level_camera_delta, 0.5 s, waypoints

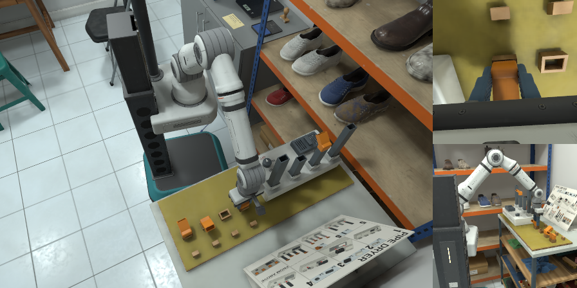R 119 990 379, 0 100 0, -89 0 -46, 35. Base. Camera 1044, 2 84 53, 100 -2 0

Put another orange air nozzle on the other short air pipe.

R499447504500500500465 B500500500
